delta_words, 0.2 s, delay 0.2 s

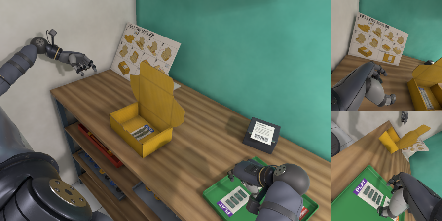R 276 614 414, 20 97 16, -59 0 80, 42, tips 15 7 124, 15 86 125, 6 44 74, -10 40 66, -21 39 59. L -327 513 931, 67 55 -50, -54 -10 -84, 38, tips 15 -11 124, 15 -83 126, 6 -44 74, -10 -40 66, -21 -39 60. Base. Camera 1501, 4 61 79, 100 -6 0

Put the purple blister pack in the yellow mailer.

R right 3 down 1 near 2 tipaway 0t500499500i500500500m500500500r500500500l500500500 L right 0 open 1t500500500i500500500m500500500r500501500l500500500 B500500500
